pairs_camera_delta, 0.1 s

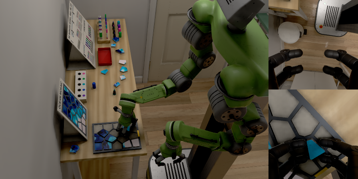R -42 221 1526, -4 66 75, 59 -59 55, 24, tips 18 -20 130, 18 19 130, -18 19 131, -18 -19 131. L 156 332 1284, -4 66 75, 98 -13 17, 40, tips 19 28 131, 18 -28 130, -18 -28 131, -18 28 130. Base. Camera 1302, 4 -66 -75

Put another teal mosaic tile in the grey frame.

R: position x=+1 y=-2 z=-3 grip=-1 thumb thumb_x=+0 thumb_y=+0 thumb_z=+0 index index_x=+0 index_y=+0 index_z=+0 middle middle_x=+0 middle_y=+1 middle_z=+0 ring ring_x=+0 ring_y=+0 ring_z=+0 | L: index index_x=+0 index_y=+0 index_z=+0 middle middle_x=+0 middle_y=+0 middle_z=+0 ring ring_x=+0 ring_y=+0 ring_z=+0 | base forward=+0 left=+0 turn_left=+0.0
